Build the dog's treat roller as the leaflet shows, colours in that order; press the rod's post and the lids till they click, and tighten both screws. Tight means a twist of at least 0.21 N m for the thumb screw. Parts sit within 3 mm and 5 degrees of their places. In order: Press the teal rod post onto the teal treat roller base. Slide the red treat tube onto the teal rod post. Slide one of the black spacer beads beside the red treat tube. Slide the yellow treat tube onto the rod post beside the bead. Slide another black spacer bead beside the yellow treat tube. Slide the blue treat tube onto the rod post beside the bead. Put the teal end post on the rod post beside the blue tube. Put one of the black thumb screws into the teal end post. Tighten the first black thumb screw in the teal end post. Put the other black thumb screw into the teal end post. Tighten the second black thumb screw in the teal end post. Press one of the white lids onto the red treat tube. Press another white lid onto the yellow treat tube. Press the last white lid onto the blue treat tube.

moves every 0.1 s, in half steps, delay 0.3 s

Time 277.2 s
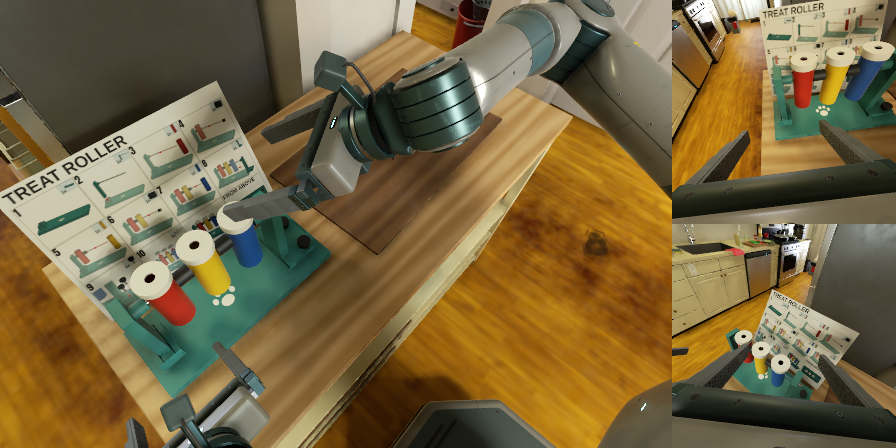C558 R472603336422559519524500597128e583581382 L446647277447567551569499572128e465654178

hold
hold
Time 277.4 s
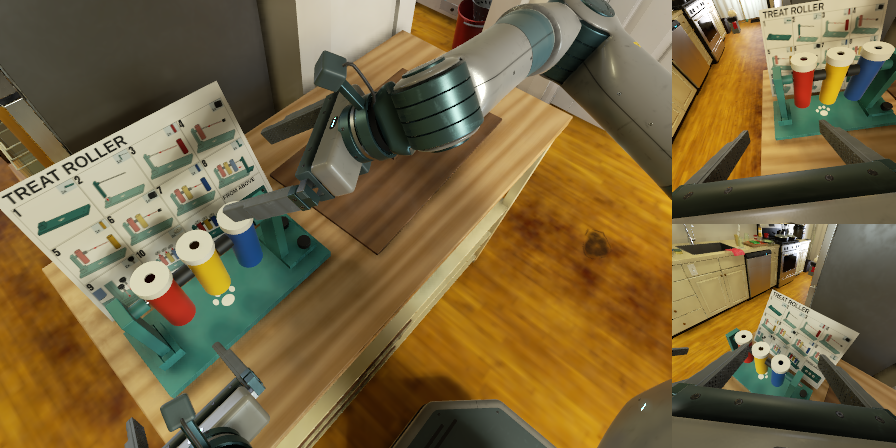C558 R472603336422559519524500597128e583581382 L446647277447567551569499572128e465654178

done
